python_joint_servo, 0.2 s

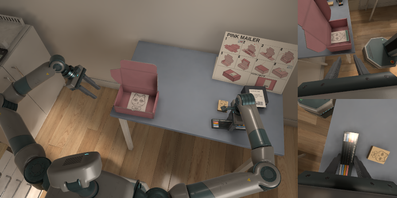R joints 92 67 -90 87 -90 91 -80, 598 -540 16, 0 0 -100, 99 16 0, 53. L joints 84 58 -67 108 -67 81 -37, 559 218 140, 2 -56 -83, -100 -3 0, 50. Torso joints 507. Base. Camera -22 -260 1207, 49 15 -86, 24 -97 -3
right.servo_j([1.601, 1.172, -1.574, 1.515, -1.565, 1.592, -1.390])
right.gripper.move(0.053)
left.servo_j([1.465, 1.016, -1.163, 1.893, -1.161, 1.407, -0.642])
left.gripper.move(0.050)
torso.move(0.507)
base.move(0.000, 0.000, 0.000)

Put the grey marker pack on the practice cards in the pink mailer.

right.servo_j([1.633, 1.169, -1.560, 1.512, -1.554, 1.636, -1.390])
right.gripper.move(0.040)
